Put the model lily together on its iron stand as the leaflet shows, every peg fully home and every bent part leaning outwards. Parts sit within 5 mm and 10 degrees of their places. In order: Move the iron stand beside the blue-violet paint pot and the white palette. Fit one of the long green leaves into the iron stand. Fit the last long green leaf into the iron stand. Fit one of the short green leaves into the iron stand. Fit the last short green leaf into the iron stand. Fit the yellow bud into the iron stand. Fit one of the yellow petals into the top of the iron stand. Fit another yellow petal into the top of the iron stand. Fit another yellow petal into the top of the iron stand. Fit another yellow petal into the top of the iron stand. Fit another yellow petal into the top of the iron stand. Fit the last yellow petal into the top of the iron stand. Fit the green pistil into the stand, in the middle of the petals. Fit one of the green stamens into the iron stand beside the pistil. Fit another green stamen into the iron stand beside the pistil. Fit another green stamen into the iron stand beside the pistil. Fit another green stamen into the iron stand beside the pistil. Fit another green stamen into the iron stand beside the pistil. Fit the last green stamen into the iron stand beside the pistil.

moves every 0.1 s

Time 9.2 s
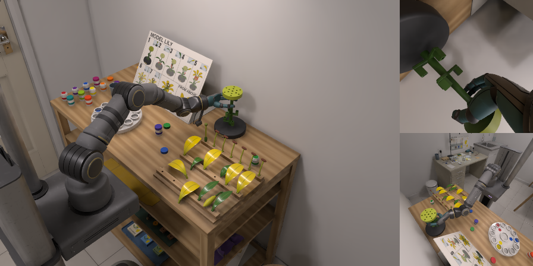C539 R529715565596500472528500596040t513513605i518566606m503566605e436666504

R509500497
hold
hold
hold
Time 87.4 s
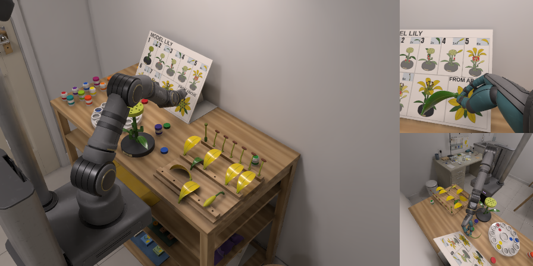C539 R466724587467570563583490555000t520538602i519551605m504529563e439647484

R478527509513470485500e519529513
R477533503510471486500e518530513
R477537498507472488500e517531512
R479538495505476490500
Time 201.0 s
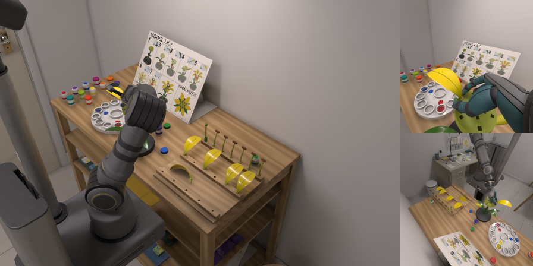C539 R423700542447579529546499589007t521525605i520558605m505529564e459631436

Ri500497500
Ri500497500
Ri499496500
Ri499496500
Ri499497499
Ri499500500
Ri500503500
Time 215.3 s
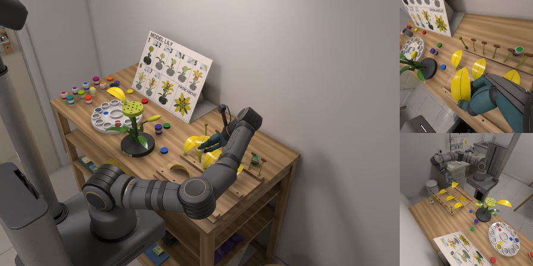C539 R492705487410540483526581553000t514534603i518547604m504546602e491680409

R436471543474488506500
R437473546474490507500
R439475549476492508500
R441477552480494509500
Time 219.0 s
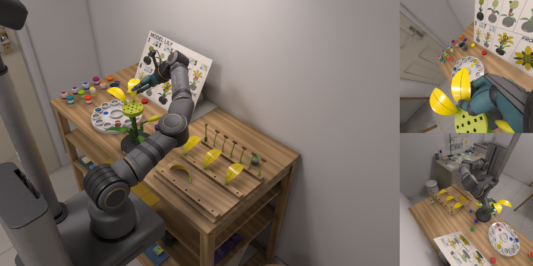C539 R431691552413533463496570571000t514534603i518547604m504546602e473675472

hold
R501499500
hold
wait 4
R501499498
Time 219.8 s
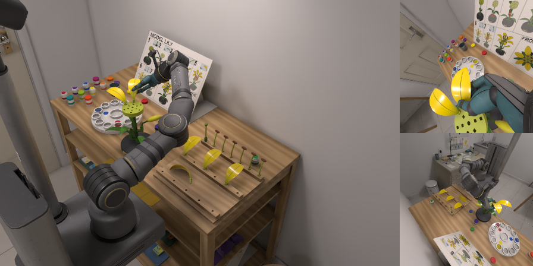C539 R431690552413533463496570571000t514534603i518547604m504546602e473675472

hold
hold
hold
R501501499
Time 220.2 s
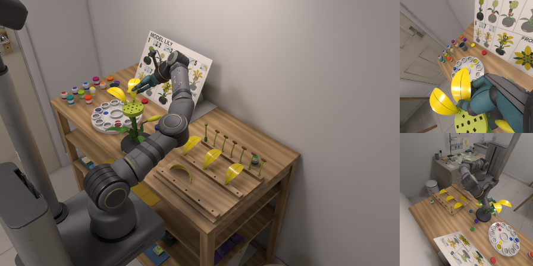C539 R431690552413533463496570571000t514534603i518547604m504546602e473675472

R501503499
R501505499
R501506499
R501506499
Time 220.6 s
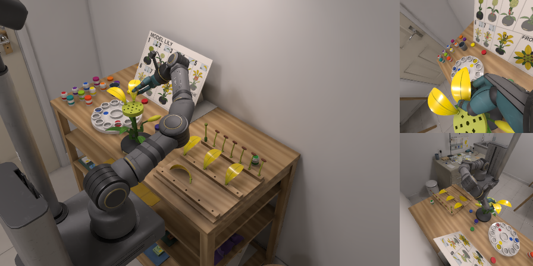C539 R431692552413533463496570571000t514534603i518547604m504546602e474676471

R500506499
hold
hold
hold
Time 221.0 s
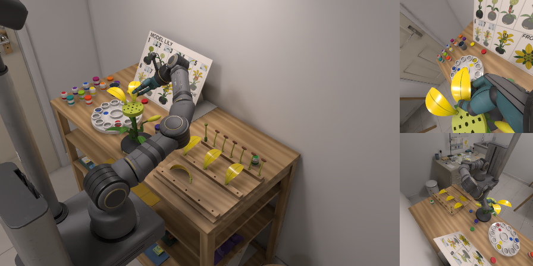C539 R431693552413533463496570571000t514534603i518547604m504546602e474676471

hold
Rt499496500i500503500m500504501
Rt500495500i499503500m500504500
Ri499503500m501504500
Rt500495500i499503500m501504500
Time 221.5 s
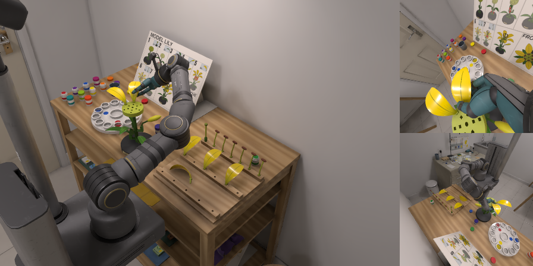C539 R431693551413533463496570571007t514530603i517550604m504549602e474676471

Ri500503500m500505501
Rt499498501i501503500m499505502
Rt500500501i501503500m499504501
Rt499499500m499501501
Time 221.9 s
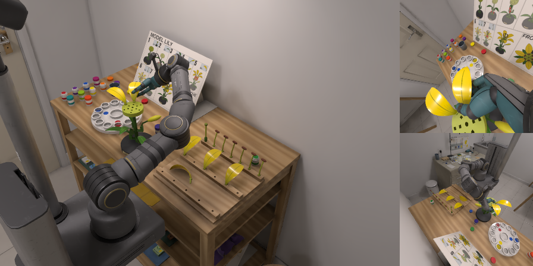C539 R431693551413533463496570571016t513527604i518554604m504555603e474676471

Rt499499501i500501501
Rt499498501m500499501
Rm500499501
Rt500499500
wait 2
R510498501
R520495503
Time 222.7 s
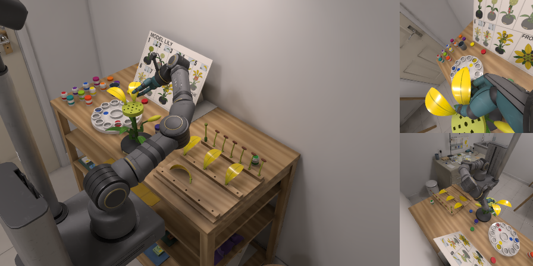C539 R432693552413533463496570571018t513525604i518555605m504554605e474676471

R529490504
R532484504
R531477500500500497500
R531474493499500494500
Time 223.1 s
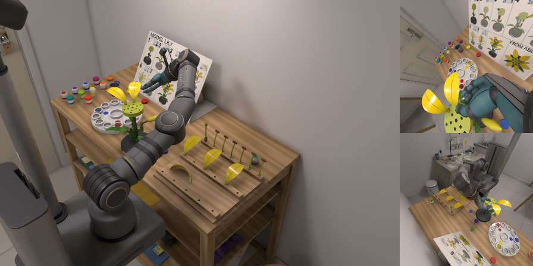C539 R441688553413534463497570571018t513524604i518555605m504554605e470675474

R535483483497500488500
R543497474496499482500
R551512466495499477500
R557521461495499475500
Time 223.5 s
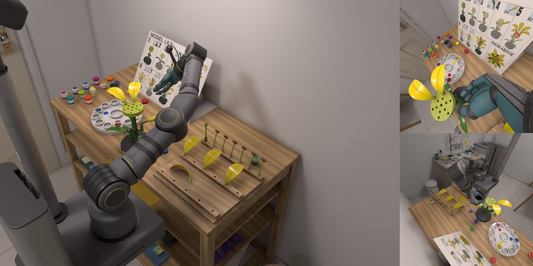C539 R455688545421548461511572568018t513524604i518555605m504554605e472669471

R561526458496499476500e528487462
R563527456496499477500
R563526453497499480500
R562525451498499484500
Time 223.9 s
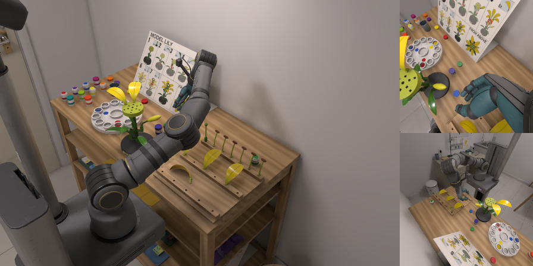C539 R474697531435564459527571565018t513524604i518555605m504554605e480666459

R561523448499500488500
R560522444500502493500
R557520441501505499500
R556520439502509504500
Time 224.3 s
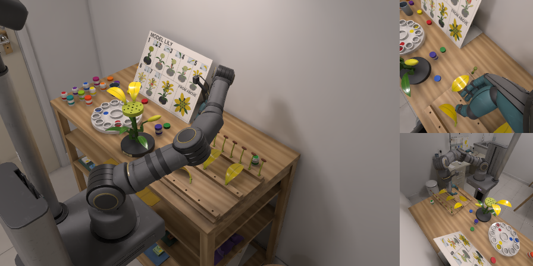C539 R493704514438568461534568565018t513524604i518555605m504554605e487666443

R555521437503514509500
R556522437503519513500
R557525438503523515500
R558526441502527516500
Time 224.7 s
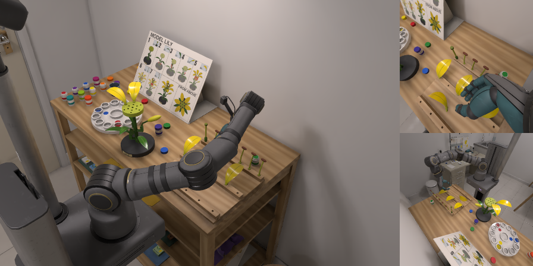C539 R509711495423560477537571560018t513524604i518555605m504554605e491671426

R558529446501529515500
R556530452501529514500
R550530459500526512500
R542528466499522510500
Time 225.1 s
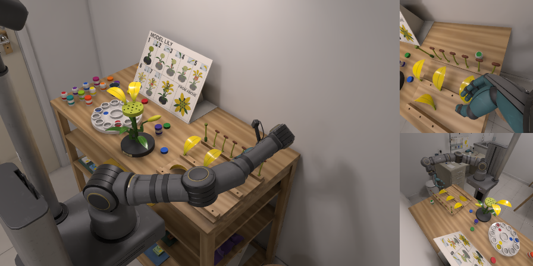C539 R526720480412547503543576549018t513524604i518555605m504554605e493680418

R528521478499515506500
R515512488
hold
hold
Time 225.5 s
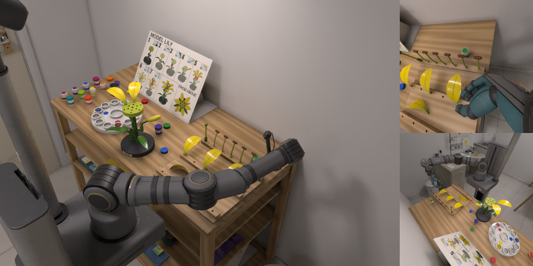C539 R531724476411544512544578544018t513524604i518555605m504554605e493683419

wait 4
R500499501
R500499502
hold
hold
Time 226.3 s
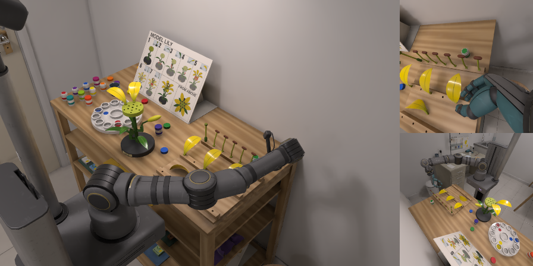C539 R531724477411544512544578544018t513524604i518555605m504554605e493683419

hold
R500512500
R498524500
R494531502
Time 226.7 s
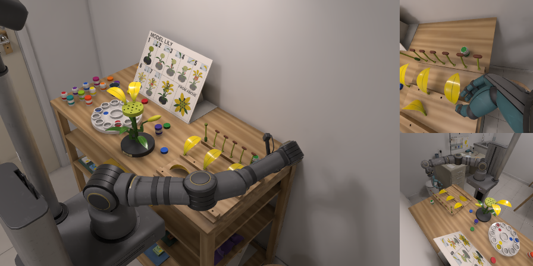C539 R531728477411544511544578544018t513524604i518555605m504554605e493685419

R490529504501501500500
R485522507
R481515509
R481509509
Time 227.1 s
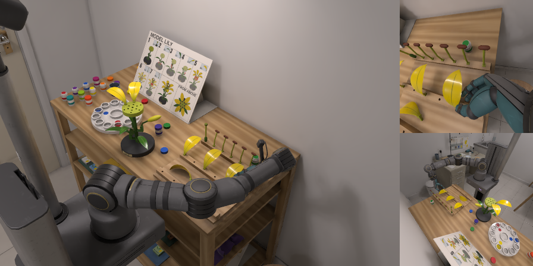C539 R526735479411544512545578544018t513524604i518555605m504554605e493688415

R482506509
R485504508
R487503506
R492502504
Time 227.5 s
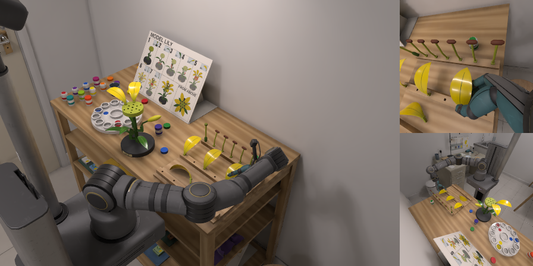C539 R522736481411544512545578544018t513524604i518555605m504554605e492688412

hold
hold
hold
Rt500505500i500497500m500496500
Rt501512497i500493498m500493497
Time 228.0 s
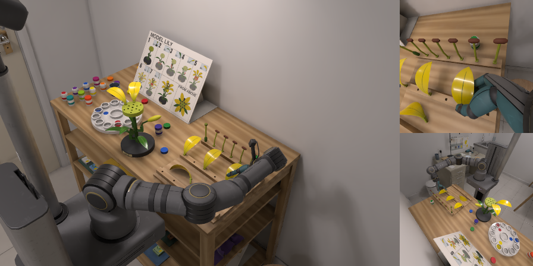C539 R521736482411544513545578544013t513527604i518553605m504552605e492688411

Rt501512497i500493498m500493497
Rt502512497i500493498m500493497
Rt502511496i500493497m500494496
Rt502512495m500494496
Ri499493497
Rm501495498
Rt501511495
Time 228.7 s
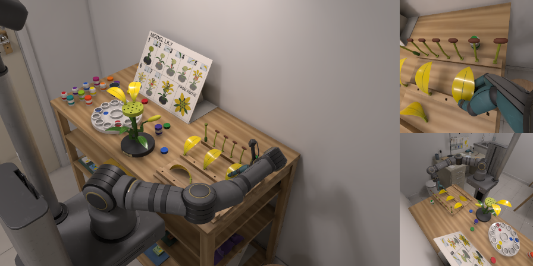C539 R521736482411544513545578544000t514535603i518547603m504546602e492688411

hold
hold
R499491500501500499500
R498482500502500498500
R495472503502500497500
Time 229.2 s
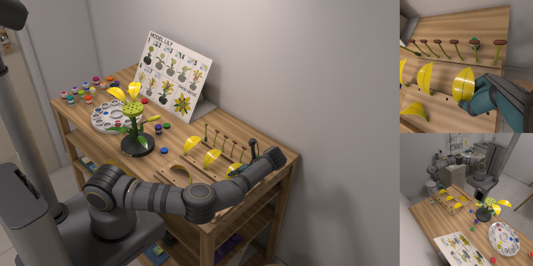C539 R521735482411545513545577545000t514534602i518547603m504546602e492687410

R489467507502501498500
R479464515501502499500
R468464524500503500500
R456465533500504500500
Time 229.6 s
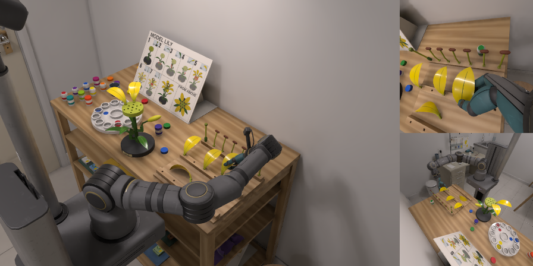C539 R516724485413546515548576545000t514534602i518547603m504546602e491682407

R448466539500505500500
R443467542501506500500
R441467543501506500500
R441467544501506500500
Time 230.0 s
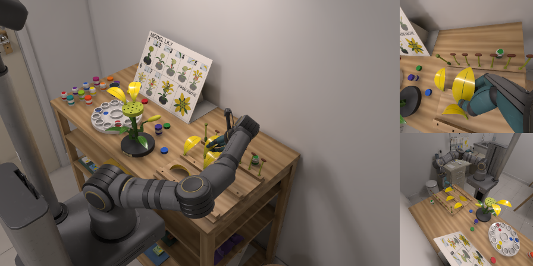C539 R499714498414547520551575542000t514534602i518547603m504546602e489675406

R440467544501506500500e496471514
R440467545500506500500
R440467544500506500500
R440467544500506500500
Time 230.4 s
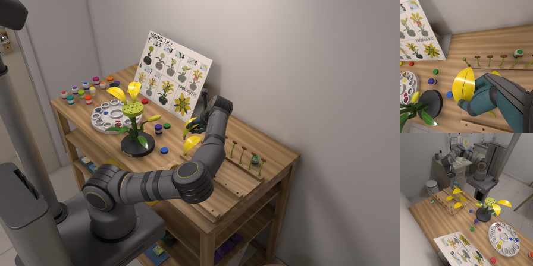C539 R481703513416547525554575539000t514534602i518547603m504546602e488666412

R441467544501506500500
R441467544501506500500
R441468544501506500500
R443469542501506500500
